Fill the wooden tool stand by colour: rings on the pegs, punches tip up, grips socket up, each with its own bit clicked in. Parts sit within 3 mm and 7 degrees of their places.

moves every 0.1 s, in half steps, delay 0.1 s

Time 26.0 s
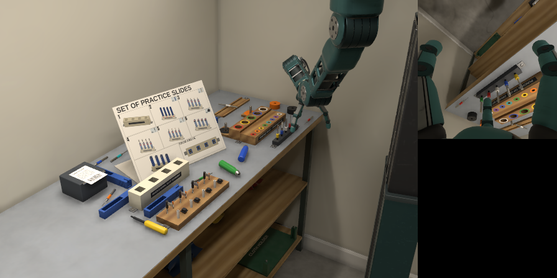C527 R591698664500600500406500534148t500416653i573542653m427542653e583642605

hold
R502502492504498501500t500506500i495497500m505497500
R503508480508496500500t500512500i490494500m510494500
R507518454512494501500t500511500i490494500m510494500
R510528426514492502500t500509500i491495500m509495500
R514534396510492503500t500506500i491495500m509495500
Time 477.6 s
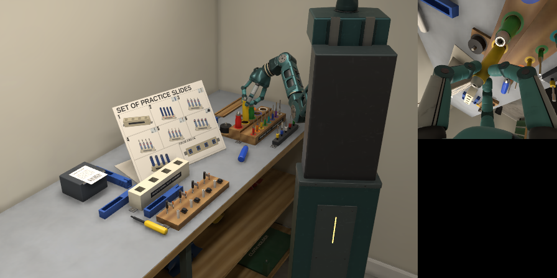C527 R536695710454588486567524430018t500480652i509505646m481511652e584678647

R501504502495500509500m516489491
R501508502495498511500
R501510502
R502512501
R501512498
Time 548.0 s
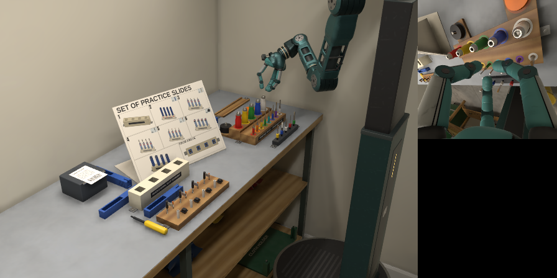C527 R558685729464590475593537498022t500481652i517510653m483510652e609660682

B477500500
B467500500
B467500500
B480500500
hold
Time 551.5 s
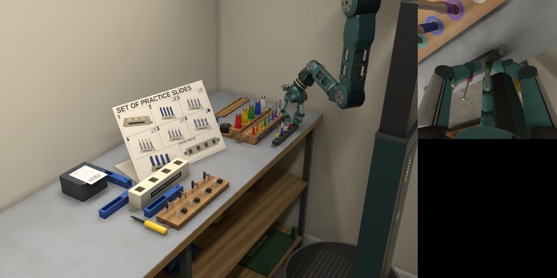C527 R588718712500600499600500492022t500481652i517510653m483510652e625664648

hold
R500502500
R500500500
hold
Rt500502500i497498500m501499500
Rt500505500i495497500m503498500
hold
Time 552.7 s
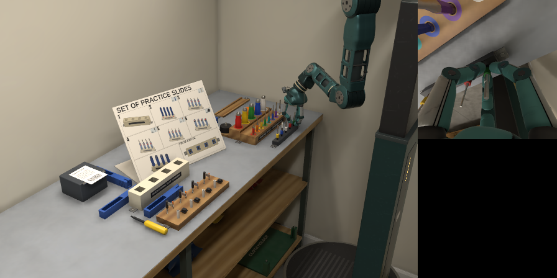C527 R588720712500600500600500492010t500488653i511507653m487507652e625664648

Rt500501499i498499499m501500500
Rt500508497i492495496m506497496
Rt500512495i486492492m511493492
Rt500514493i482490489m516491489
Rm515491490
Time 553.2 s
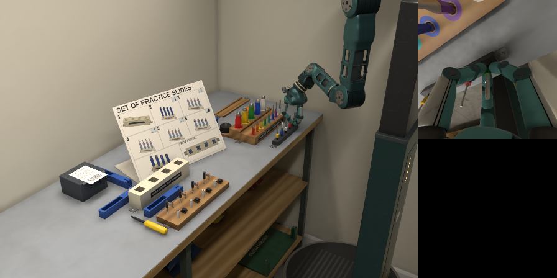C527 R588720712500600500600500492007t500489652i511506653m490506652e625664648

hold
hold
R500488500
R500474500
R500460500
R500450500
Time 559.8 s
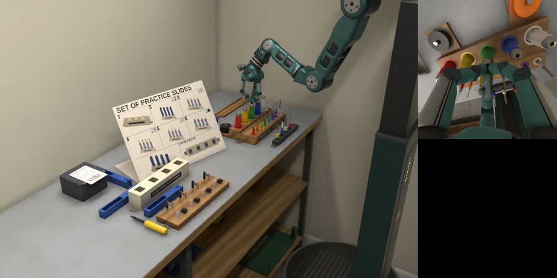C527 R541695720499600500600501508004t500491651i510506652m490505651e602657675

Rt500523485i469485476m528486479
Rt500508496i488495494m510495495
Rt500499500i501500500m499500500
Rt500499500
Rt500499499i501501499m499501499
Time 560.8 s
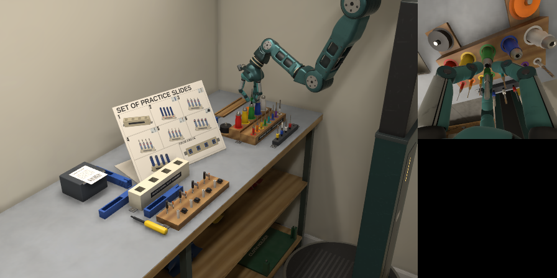C527 R541695721499600500600501508018t500483652i515509652m485509651e602657675

hold
hold
R500490500t500499500i501501500m499501500
R500476500
R500458500
R500446500
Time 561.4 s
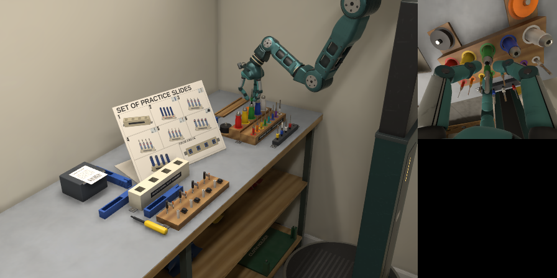C527 R541692721499600500600501508022t500480652i517510652m483510652e601657676

R500434500
R505430497502496499500
R535450479507482498500
R566478456514468496500
R582514436514462496500
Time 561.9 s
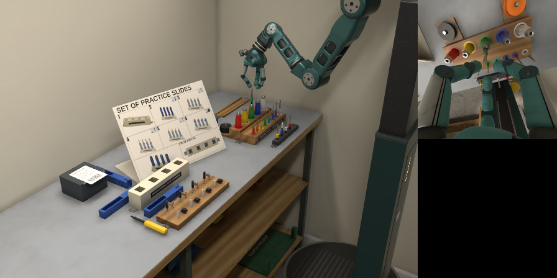C527 R545678718500600503599500515023t500480652i517510652m483510652e599655678

R580538427507466496500
R575556423501472498500
R565564423496478499500
R556572424492484500500
R549574427490490499500
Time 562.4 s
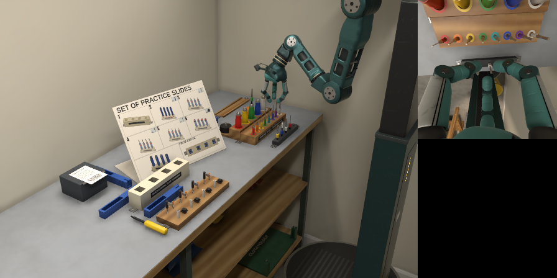C527 R564689699499600507592498540023t500480652i517510652m483510652e616663660

R537566440490496499500
R526552457490500499500
R512530478
R504512493
hold
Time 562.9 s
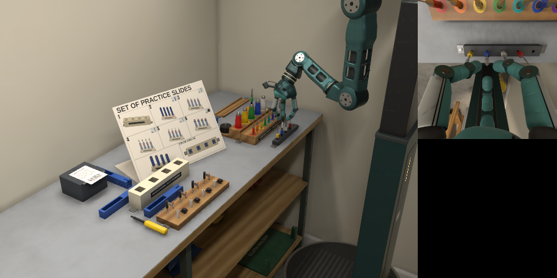C527 R572702688499600500590500543023t500480652i517510652m483510652e628664647

hold
R498526501
R498552501501500498500
R498566499
R500562500
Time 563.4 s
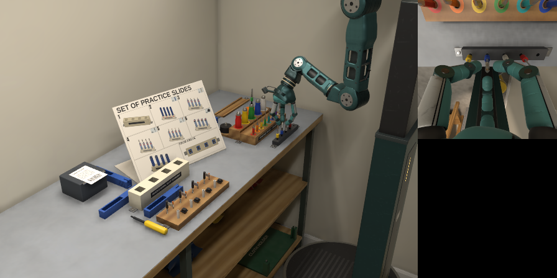C527 R571709688501600500590499543023t500480652i517510652m483510652e628664646

R500552500
R500538500
R500522500
R500514500
hold
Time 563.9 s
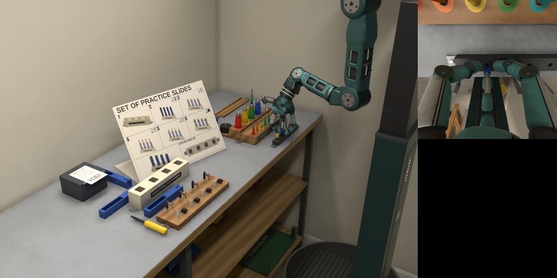C527 R571719688501600500590499543023t500480652i517510652m483510652e629664645

hold
hold
Rt500505500i497498500m504498500
hold
Rt500505500i497498500m504498500
Rt500505500i497498500m504498500
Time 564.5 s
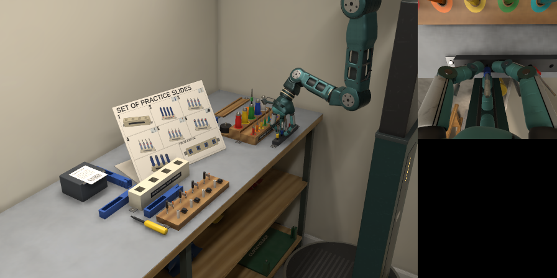C527 R571720688500600500590499543016t500485652i515509652m486508652e629664645

Rt500505500i497498500m504498500
Rt500505500i496498500m504498500
Rt500499500i496498500m505497500
Rt500502499i499500500m502499499
Rt500507496i494496496m508496495
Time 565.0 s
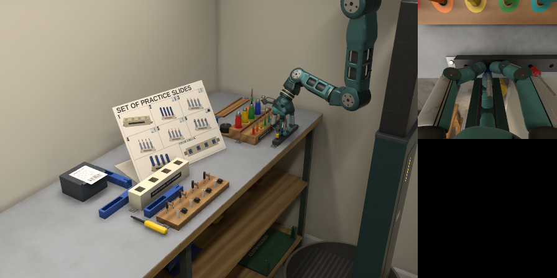C527 R571720688500600500590499543009t500487653i512507653m489506654e629664645

Rt500513494i488493492m513492491
Rt500514492i485491490m516490489
hold
Rt500513493
hold
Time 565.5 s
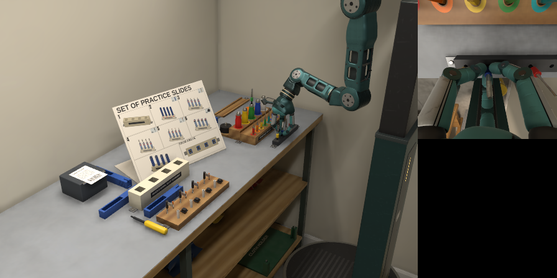C527 R571720688500600500590499543006t500490652i511506652m490506652e629664645

hold
R500488500
R500474500
R500460500
R500450500
R500440500
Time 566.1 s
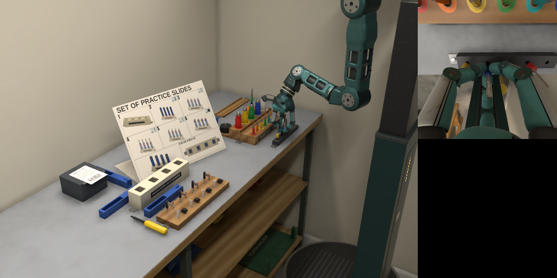C527 R571715688500600501590499543006t500490652i511506652m490506652e629664645

R500440500
R500460500
hold
hold
hold
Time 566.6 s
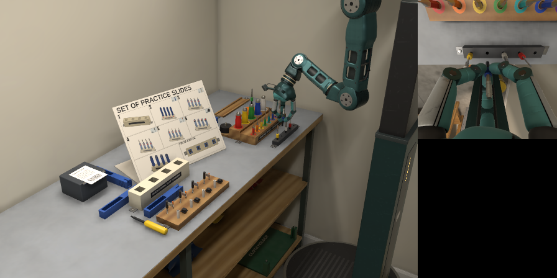C527 R571704688500600501590500543006t500490652i511506652m490506652e628664646

R511476505503508497500
R520450512508518494500
R515430537511538491500
R501426563510556488500
R479434583505566491500
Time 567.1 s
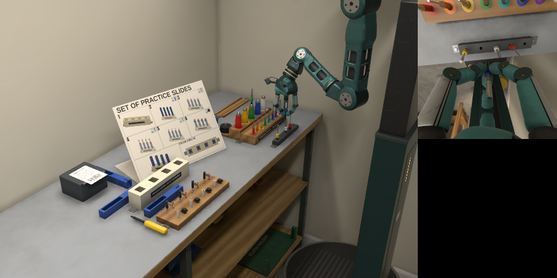C527 R574698689503600504594496535006t500490652i511506652m490506652e627664647

R457450594501568496500
R439470599500568500500
R428484602499564504500
R422496601498556508500
R423504597499548510500
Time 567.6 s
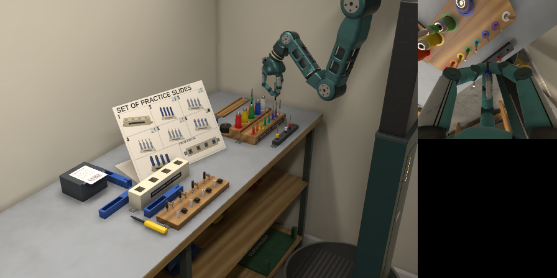C527 R563684715510600501596491472006t500490652i511506651m490506652e610661667

R437514578500536508500
R453518557500522506500
R475514530
R492506508501502502500
R501502498502500501500i486490491m515490490
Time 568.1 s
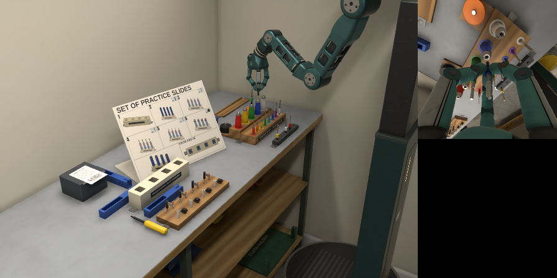C527 R549687733504600497585495447006t500490652i511506651m490506652e601655679

R501500496502500501500
Ri486490491m515490490
Ri486490491m515490490
R500506500i486490491m515490490
R502510499i486490491m515490490
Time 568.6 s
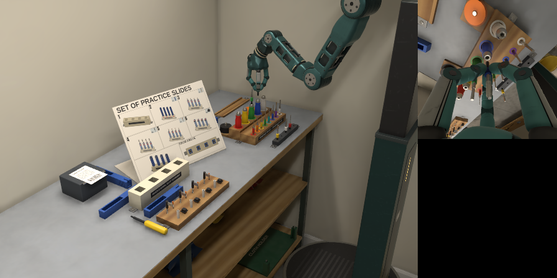C527 R549687732503600498585496447006t500490652i511506652m490506652e601656678

R502512499i486490491m515490490
R501512498i486490491m515490490
R500512500i486490491m515490490
R500512500i486490491m515490490
R500512500t500512494i486490491m515490490
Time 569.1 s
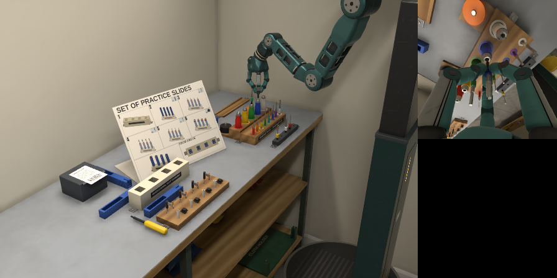C527 R549690732503600498585496447006t500490652i511506652m490506652e602656677

R500512500i486490491m515490490
R500512500i486490491m515490490
R500512500i486490491m515490491
R500512500i486490491m515490491
R501514498i486490491m515490491
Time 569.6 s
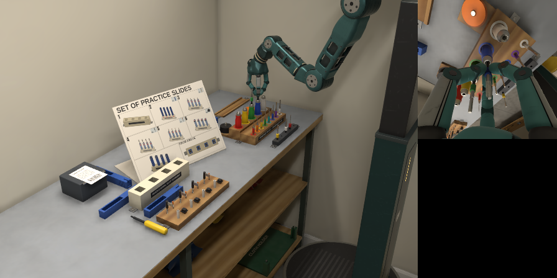C527 R549693732503600498585496447006t500489652i511506651m490506652e602657677

R501516498i486490491m515490490
R500516500i486490491m515490490
R500500500i487490491m515490490
Ri487490491m514490490
Ri487490491m514490490
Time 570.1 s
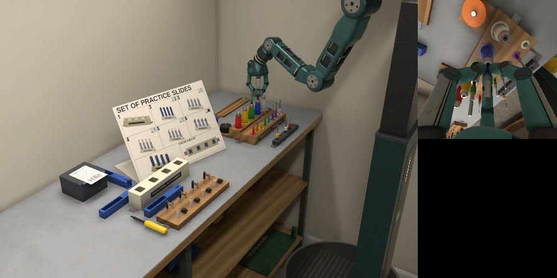C527 R549694732503600498585496447006t500489652i510506651m490506652e602657676

Ri487490491m514490490
Ri487490491m514490490
Ri487490491m514489490
R502500499t500520488i478485483m523484482
Rt500530480i467479470m534479469
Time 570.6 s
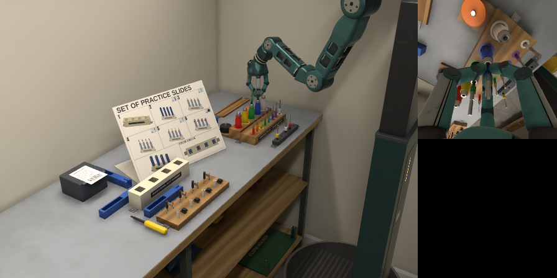C527 R549694732503600498585496447006t500489652i511506651m490506652e602657676

R502504501t500530479i467479469m534478468
R502510501i467479469m534478468
R502514499i467479469m534479468
R502518499i467479469m534479468
R502522499i467479469m534478467
